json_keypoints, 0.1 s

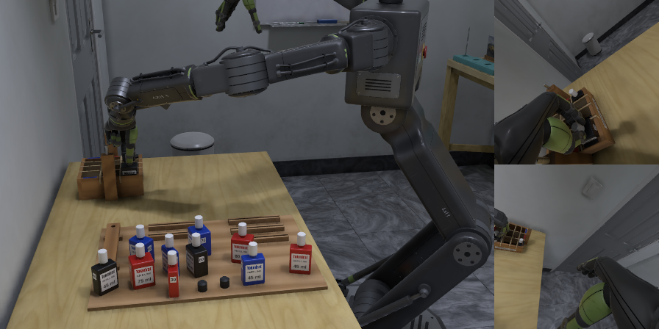R 424 52 386, 0 0 -100, 100 0 0, 96, tips 15 -12 123, 21 106 124, 4 106 125, -13 107 122, -28 104 102. L 591 392 98, 4 0 -100, -60 80 -3, 7, tips 15 -35 124, 24 -56 125, 5 -57 126, -10 -43 56, -22 -41 51. Base. Camera -165 1526 611, 33 -87 -37, -93 -36 0
{"right": {"points": [424.1, 52.2, 505.6, 365.9, 51.9, 385.7, 481.9, 51.9, 385.5], "thumb": [15.0, -12.0, 123.1], "index": [21.1, 105.7, 124.2], "middle": [4.0, 106.3, 125.3], "ring": [-12.5, 106.7, 121.6], "little": [-28.1, 104.4, 102.2]}, "left": {"points": [586.3, 392.2, 218.1, 583.0, 402.3, 97.8, 598.9, 381.0, 98.5], "thumb": [15.0, -35.0, 124.3], "index": [24.1, -55.9, 125.4], "middle": [5.4, -57.3, 125.7], "ring": [-10.0, -43.0, 55.9], "little": [-21.8, -41.3, 50.8]}, "base": [0.0, 0.0, 0.000]}

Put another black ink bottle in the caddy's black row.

{"right": {"points": [424.2, 52.0, 505.6, 366.0, 51.8, 385.7, 482.0, 51.8, 385.5], "thumb": [14.9, -12.0, 123.1]}, "left": {"points": [586.0, 391.5, 212.2, 584.6, 399.0, 92.0, 596.5, 382.9, 92.5], "thumb": [16.0, -46.6, 120.3], "index": [22.2, -49.7, 122.9], "middle": [5.4, -50.0, 122.5], "ring": [-10.3, -42.4, 56.2], "little": [-21.4, -41.3, 50.8]}, "base": [0.1, -0.1, 0.000]}
